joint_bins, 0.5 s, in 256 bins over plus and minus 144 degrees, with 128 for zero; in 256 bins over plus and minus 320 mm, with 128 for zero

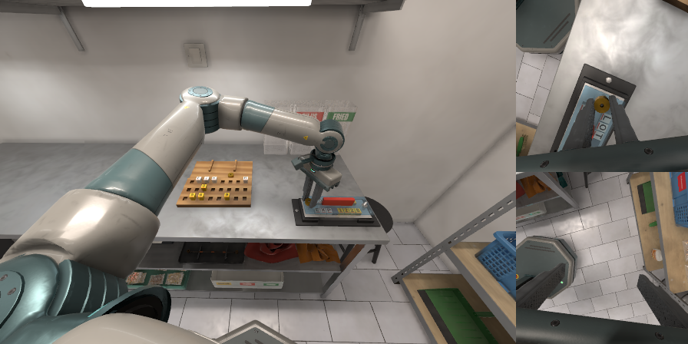R joints 31 106 -12 128 -67 97 -147, 338 -499 237, 0 0 -100, 0 -100 0, 128. L joints 97 20 -100 102 -85 81 -134, 568 28 68, 0 0 -100, 58 82 0, 26. Torso joints 617. Base. Head 24 41. Camera 131 32 550, 69 31 -66, 41 -91 0

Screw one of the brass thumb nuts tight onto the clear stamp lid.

128 128 128 128 128 128 128 255 128 128 128 128 128 128 114 81 129 128 128 128 128 128
